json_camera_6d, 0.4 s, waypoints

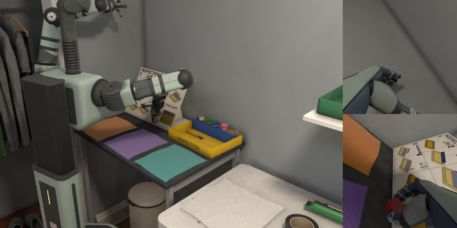R -93 30 1768, -1 92 40, -18 -40 90, 26, tips 13 20 104, 20 58 105, 5 59 105, -8 36 47. L -283 -580 1755, 26 25 93, 19 94 -30, 80, tips 12 7 104, 18 -85 106, 3 -86 105, -11 -86 102. Base. Camera 757, 0 -93 -38
{"right": {"position": [-0.093, 0.030, 1.768], "rotation": [-0.983, 0.062, -0.170, -0.181, -0.397, 0.900], "gripper": 0.026, "thumb": [0.013, 0.020, 0.104], "index": [0.020, 0.058, 0.105], "middle": [0.005, 0.059, 0.105], "ring": [-0.008, 0.036, 0.047]}, "left": {"position": [-0.283, -0.580, 1.755], "rotation": [0.946, -0.255, -0.198, 0.190, 0.935, -0.299], "gripper": 0.080, "thumb": [0.012, 0.007, 0.104], "index": [0.018, -0.085, 0.106], "middle": [0.003, -0.086, 0.105], "ring": [-0.011, -0.086, 0.102]}, "base": [0.000, 0.000, 0.000]}

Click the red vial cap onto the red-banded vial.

{"right": {"position": [0.007, 0.003, 1.690], "rotation": [-0.962, -0.109, 0.248, 0.271, -0.389, 0.880], "gripper": 0.012, "thumb": [0.013, 0.039, 0.099], "index": [0.019, 0.049, 0.103], "middle": [0.005, 0.049, 0.102], "ring": [-0.008, 0.037, 0.046]}, "left": {"position": [-0.282, -0.579, 1.755], "rotation": [0.946, -0.255, -0.198, 0.189, 0.935, -0.300], "gripper": 0.080, "thumb": [0.012, 0.007, 0.104], "index": [0.018, -0.085, 0.105], "middle": [0.003, -0.086, 0.105], "ring": [-0.011, -0.087, 0.102]}, "base": [0.000, 0.000, 0.000]}
